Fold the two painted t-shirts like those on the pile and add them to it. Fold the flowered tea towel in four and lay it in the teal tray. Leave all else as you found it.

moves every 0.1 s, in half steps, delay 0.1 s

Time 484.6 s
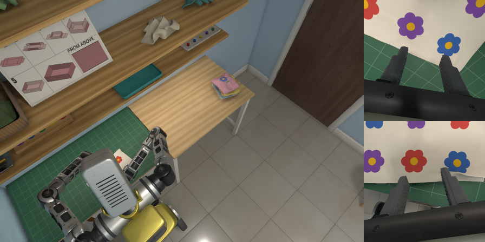C560 R392865360459587527544493590049e455807404 L356863372502600499457500410049e334781310

R474504486495526515500 L505508531500528498500
R480502489496520512500 L504506525498522500500
L504502513498512500500
R498500498500502502500 L502500502
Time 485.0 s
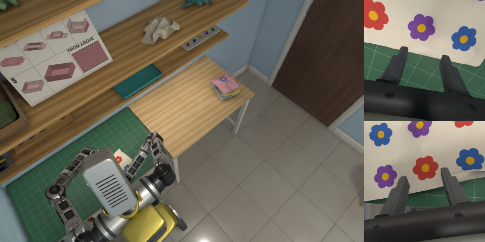C560 R387866358457584532560500580049e450814400 L357865379503600498440500420049e339784315

hold
hold
R497518504498500498500 L500520502
R495534505497502495497 L502540502502502500497
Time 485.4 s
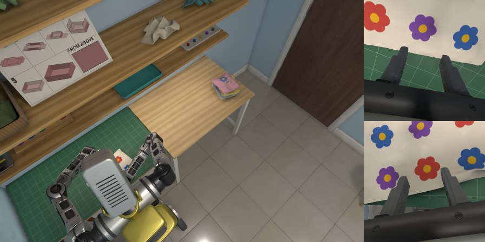C560 R386866357456584533561501579049e450814399 L357865379503600497439500421049e339784315

R493540505497504495500e495508495 L504550503
R493538505497502495500 L502548502500502500500
R491538505497502495500 L502548502500504500500
R493538505497502495500 L502546502
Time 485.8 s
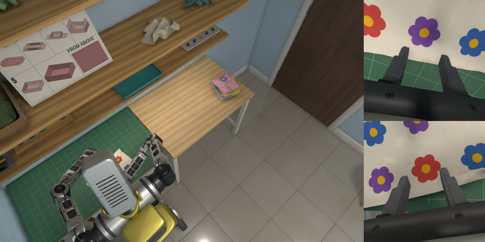C560 R385874358459586532562500578046e450816398 L358874380503600498438500422046e342791316

R498530502 L500536502500502500500
R500524500 L500524502
R500522500 L500518500
R500520500 L500518498
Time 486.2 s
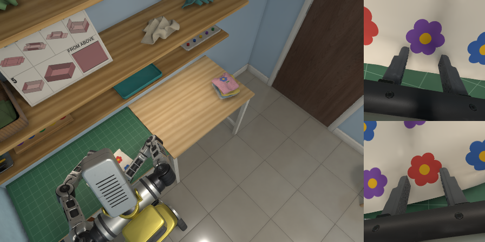C560 R384881359462587531563500578046e450818397 L358882380503600498436500423046e344796317

R500512500 L500510500
L500506500
R500504500498502498500
hold
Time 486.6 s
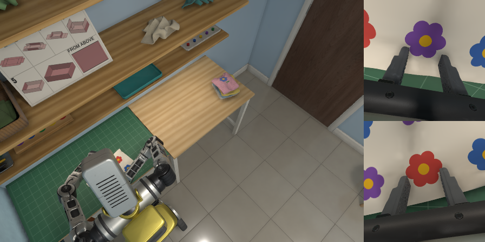C560 R384883359461587531563500578046e450819396 L358884380502600498436500423046e345797318

hold
R498504502500500500490 L498506502500500500490
R498504502500500500490 L498506502500500500490
R497504504500500500495 L498506502500500500494
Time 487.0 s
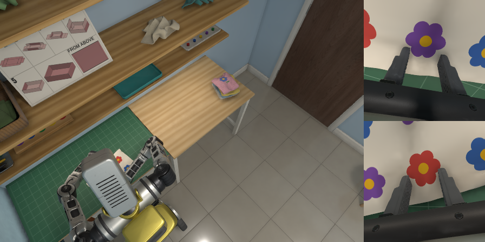C560 R384883359462587531563500577042e450820396 L358884380502600498436500423044e345797318

R495504503500500500490 L496506501500500500490
R495504505 L496506501500500500493
R497504506500500498490 L495506503500500500490
R495504505500500500490 L495506503
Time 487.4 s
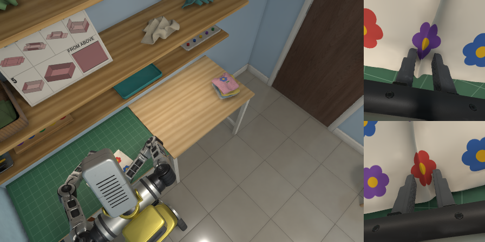C560 R384883359462587531563500577027e450819396 L357884380502600498436500423024e345797318

R495504505500500500494 L495506503500500500494
L493506503
R497504506500500500495 L495506503500500500495
R495504507 L495506503
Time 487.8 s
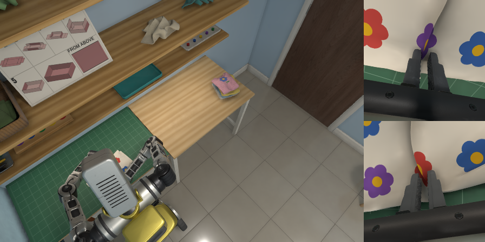C560 R383883359462587531563500578012e450819396 L357884381502600498436500423012e346798318

R495504507500500500495 L496506501
L494506501
R497504506 L493506503
L494504501
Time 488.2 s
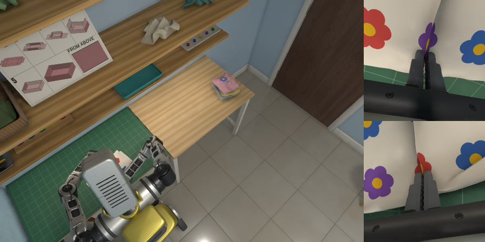C560 R382883360462587531563500578002e450819396 L356884382502600498436500423005e346798318

R497502504 L496504499500500500495
hold
hold
hold
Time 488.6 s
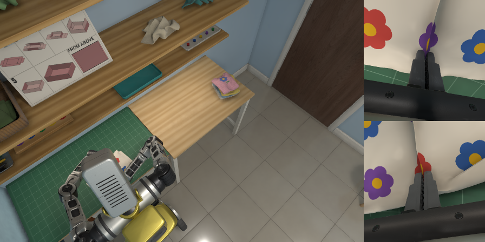C560 R382883360462587531563500578002e450819396 L356884382502600498436500423002e346798318

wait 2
R498488502
R497474504502500502500
R497468504503500505500
R498468502e493482507
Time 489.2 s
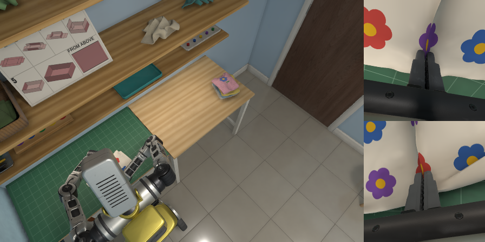C560 R382880361461587531563500578002e450818397 L356884382502600498436500423002e346798318

R495470503504500503500e491484505
R495476503503500505500e496492501 L498504500
R493478505505500505500
R493480505505500505500
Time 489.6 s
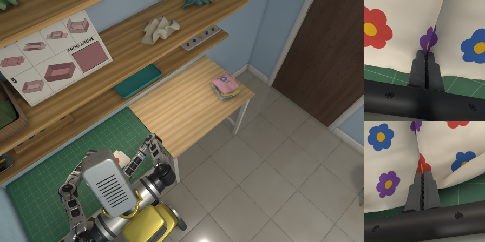C560 R381874361458585533563500578002e449815398 L356884382502600498436500423002e346798318

R493480503503500505500
R495480503503500505500
R497488504
R500496502
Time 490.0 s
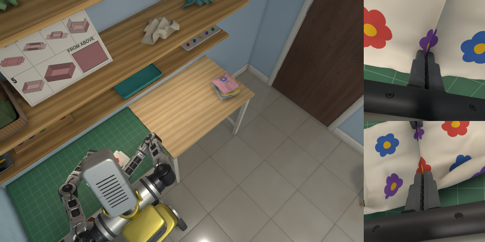C560 R380869362455582536563500578002e448814399 L356884382502600498436500423002e346798318

hold
hold
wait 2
R502514498498500498500
R505528497497500495500
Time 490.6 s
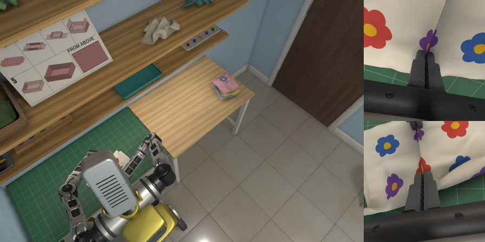C560 R380869362455582536563500578002e448814399 L356884382502600498436500423002e346798318

R505534495495500495500
R505534495495500495500
R505532497495500495500
R505532497495500495500
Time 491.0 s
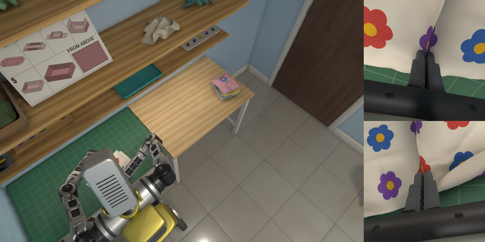C560 R381876361458584534563500578002e449816398 L356884382502600498436500423002e346798318

R505534497495500495500
R505532497497500495510e497506495 L498504500498500500510
R505518497499500496508 L500504498498500500507
R503506496498500498507 L503504496500500500507
